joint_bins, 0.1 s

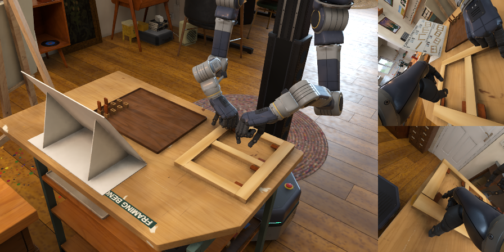R joints -9 16 -14 91 37 -90 -63, 385 22 16, 0 -2 -100, -3 100 -2, 67, tips 15 -9 124, 15 103 125, 7 43 74, -10 40 66, -21 39 60. L joints 47 27 -43 96 53 -78 -58, 520 181 106, 28 -5 -96, -49 85 -19, 12, tips 15 -28 124, 15 -66 126, 6 -43 74, -10 -40 66, -22 -39 60. Torso joints 578. Base. Camera 1346 594 778, -65 -51 -56, -63 77 3

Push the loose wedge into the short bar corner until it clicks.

128 126 128 130 128 128 128 178 128 128 128 128 128 128 128 128 128 128 128 128 128 128 128 127 128 128 128 127 130 126 32 128 128 128 128 128 128 128 128 128 128 128 128 128 128 128 128 128 128 128
